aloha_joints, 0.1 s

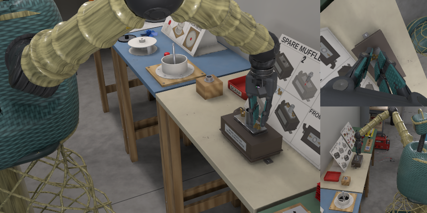R joints 146 48 14 111 -63 -55 -11, 667 -427 133, 1 0 -100, -66 75 0, 17. Torso joints 661. Base. Camera 44 -1319 812, 28 82 -50, 93 -37 -7
[2.546, 0.837, 0.246, 1.931, -1.098, -0.965, -0.191, 0.15, 0.661, 0.000, 0.000, 0.000]

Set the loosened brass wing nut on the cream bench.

[2.561, 0.765, 0.179, 1.936, -1.029, -0.894, 0.255, 0.15, 0.662, 0.000, 0.000, 0.000]
